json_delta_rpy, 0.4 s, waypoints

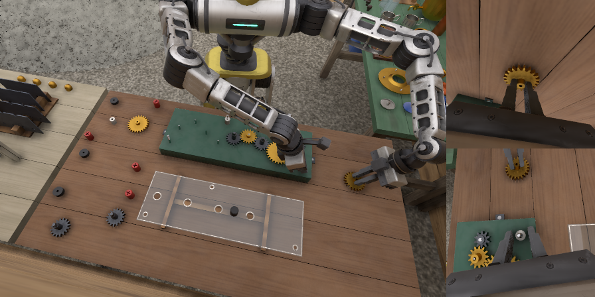R 462 200 904, 0 51 -86, 100 0 0, 28. L 484 388 865, -1 -42 -91, 100 0 -1, 15. Base. Camera 809 -50 1559, -51 0 -86, -4 100 2

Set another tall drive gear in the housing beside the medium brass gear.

{"right": {"position": {"x": 9.2, "y": -29.1, "z": 45.4}, "rotation": {"roll": 0.0, "pitch": 0.0, "yaw": -2.7}}, "left": {"position": {"x": -6.4, "y": -32.3, "z": 57.0}, "rotation": {"roll": 0.1, "pitch": 0.0, "yaw": -0.5}, "grip": 0.00}, "base": {"forward": -0.2, "left": 0.0, "turn_left": 0.0}}
